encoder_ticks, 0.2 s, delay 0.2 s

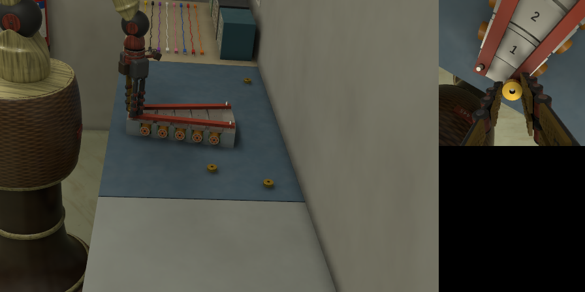R joints 3 -6 41 121 1 25 133, 378 -17 95, -1 1 -100, 68 -74 -1, 27. Torso joints 279. Base. Camera 641 -1599 935, 1 86 -51, 99 4 10
2087,1981,2512,3420,2061,2333,3561,27,279,0,0,2048

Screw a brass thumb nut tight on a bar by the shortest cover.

2085,1980,2510,3421,2055,2332,3902,42,279,0,0,2048
